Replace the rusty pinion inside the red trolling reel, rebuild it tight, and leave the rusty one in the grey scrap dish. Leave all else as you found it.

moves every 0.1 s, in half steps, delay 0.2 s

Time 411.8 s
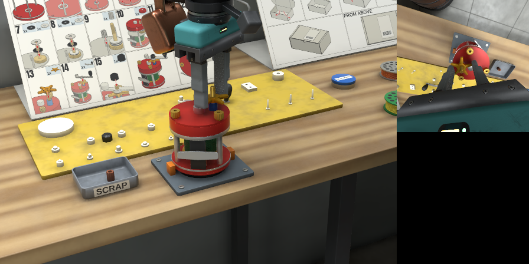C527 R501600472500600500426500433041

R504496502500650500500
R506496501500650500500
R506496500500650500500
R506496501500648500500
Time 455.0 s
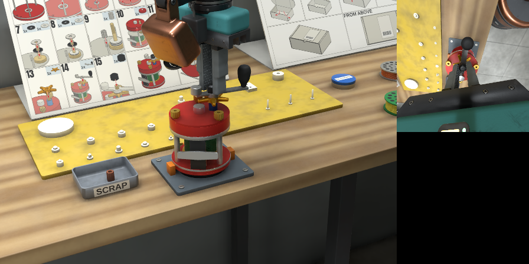C527 R502596472500600500548500412017

R502498501500610500500
R502498500500558500510
R502498500500482500507
R502496500500418500500
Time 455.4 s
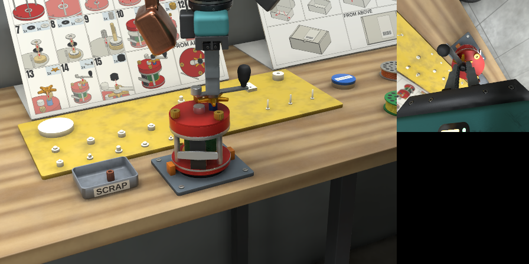C527 R502596472500600500485500401027

R504496499500374500500
R504496500500352500500
R504498501500346500500
R502498501500352500500
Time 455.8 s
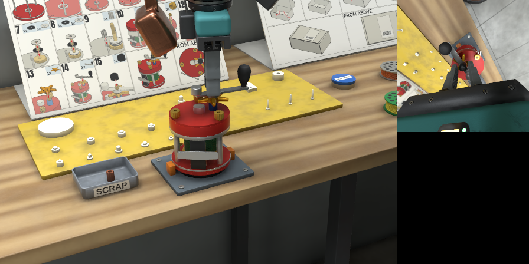C527 R502596472500600500526500403024

R503498499500390500500
R501498499499442501488
R502496499498518501500
R503496501500582500500
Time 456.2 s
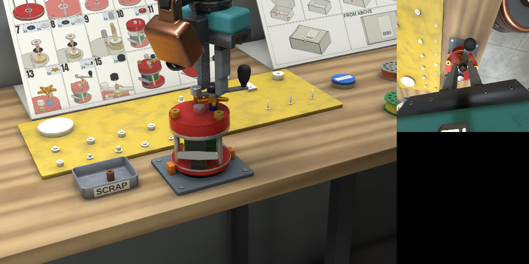C527 R502596472500600500583500445024

R503496501500626500500
R503496500500648500500
R503496500500654500500
R503496499500648500500
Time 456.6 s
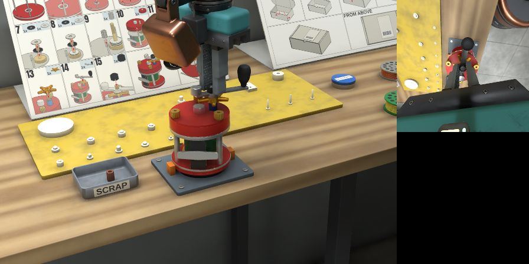C527 R502596472500600500557500418017

R502496501500610500500
R502496500500558500510
R502496500500482500507
R502496500500418500500
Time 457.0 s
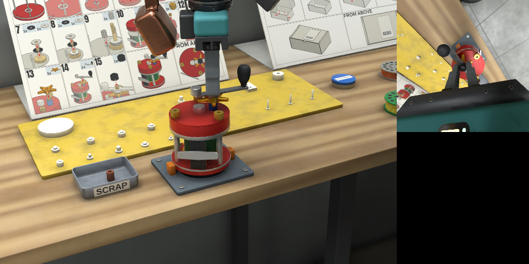C527 R502596472500600500488500401017

R502498500500374500500
R502498500500352500500
R504498501500346500500
R503498499499352502500
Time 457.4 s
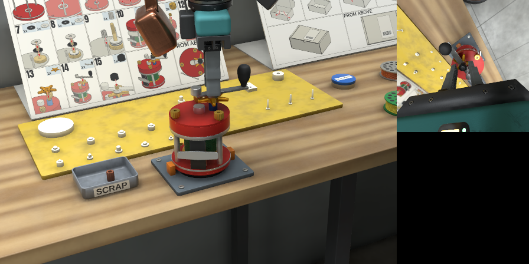C527 R502595472500600500526500403024

R503498499499390502500
R503498500500442500489
R503498500500518500500
R503498501500582500500
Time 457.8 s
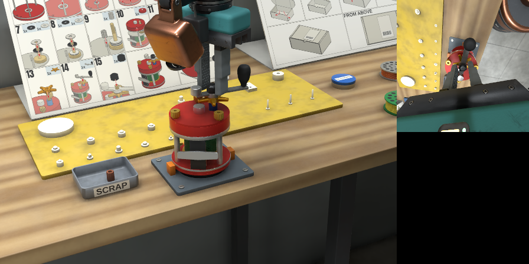C527 R502596472500600500583500445018

R503498501500626500500
R503498500500648500500
R503498500500654500500
R503498499500648500500
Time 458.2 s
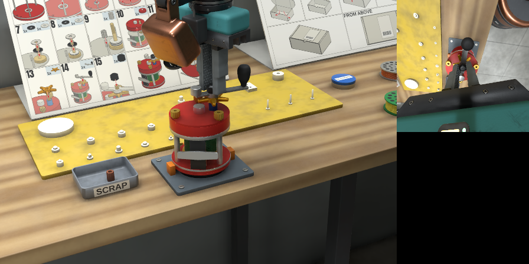C527 R502596472500600500557500418017

R502498501500610500500
R502498500500566500500
hold
hold
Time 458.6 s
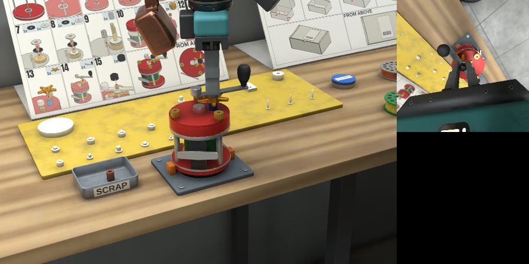C527 R502596472500600500488500401017

hold
hold
R502498500500454500510
R502498500500406500507
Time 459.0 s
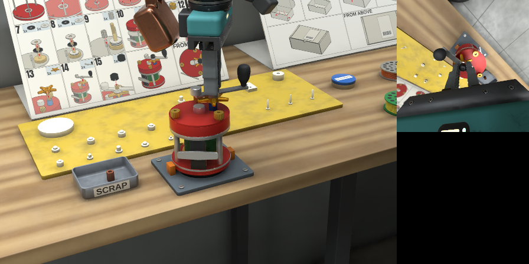C527 R502596472500600500481500402017

R502498500500366500500
R504496500500350500500
R504496501500346500500
R504496500500352500500
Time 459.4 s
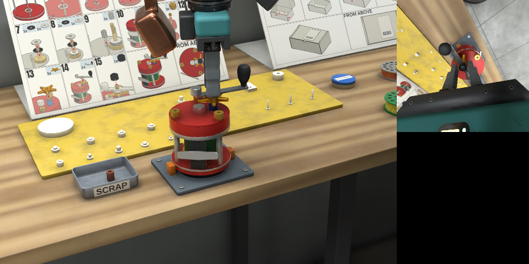C527 R502596472500600500526500403024

R503498499499390502500
R503498500499442501488
R503498500498518501500
R503498501500582500500
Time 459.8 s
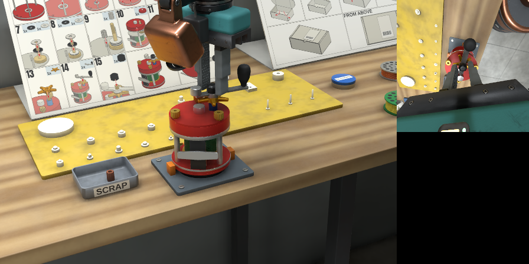C527 R502596472500600500583500445024

R503498501500628500500
R503498500500648500500
R503498500500654500500
R503498499500648500500
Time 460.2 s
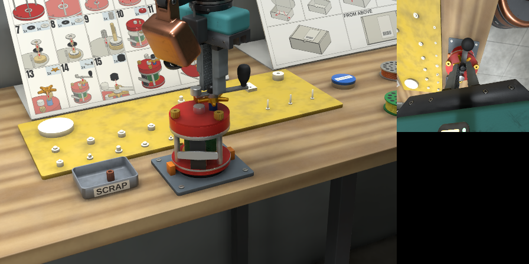C527 R502596472500600500557500418017

R502498501500610500500
R502498500500558500510
R502498500500482500507
R502498500500418500500
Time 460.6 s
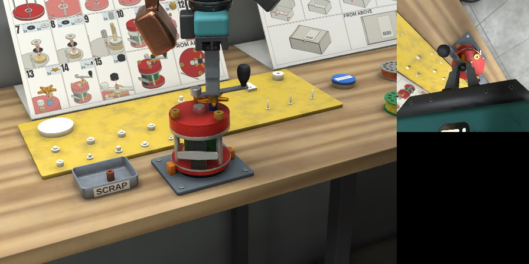C527 R502596472500600500485500401025

R502496500500374500500
R504496500500352500500
R504496501500346500500
R503498499500350500500
